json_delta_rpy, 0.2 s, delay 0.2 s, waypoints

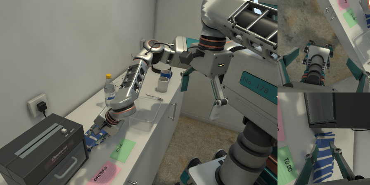R 734 -242 73, 43 -37 -82, 66 -50 56, 37. L 419 -14 349, 0 0 -100, 0 -100 0, 144. Camera 745 336 656, -30 -80 -53, -94 33 3

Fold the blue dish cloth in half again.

{"right": {"position": {"x": -1.1, "y": -29.1, "z": 29.0}, "rotation": {"roll": 2.2, "pitch": 8.4, "yaw": 17.5}, "grip": 0.28}, "left": {"position": {"x": -0.3, "y": 0.0, "z": 0.1}}}
